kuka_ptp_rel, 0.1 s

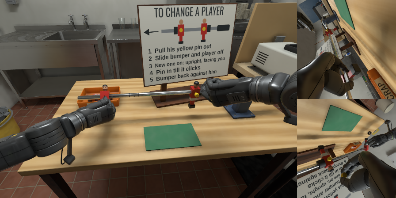R joints 64 49 -27 119 -110 67 76, 570 -186 206, 99 13 -8, -15 81 -57, 6, tips 16 35 124, 24 57 126, 7 55 125, -10 43 56, -22 42 51. L joints 76 62 -72 124 16 -35 -18, 581 175 103, 96 15 -23, -15 99 3, 11, tips 16 -28 124, 16 -63 126, 7 -45 63, -10 -42 56, -22 -41 51. Torso joints 188. Camera 164 3 437, 81 2 -59, 3 -100 0

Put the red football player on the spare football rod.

R: GRIP(0.0)
L: PTP_REL {A1 -0.03, A2 -4.39, A3 -0.02, A4 -0.86, A5 -1.28, A6 -3.38, A7 0.14}
L: GRIP(0.0)
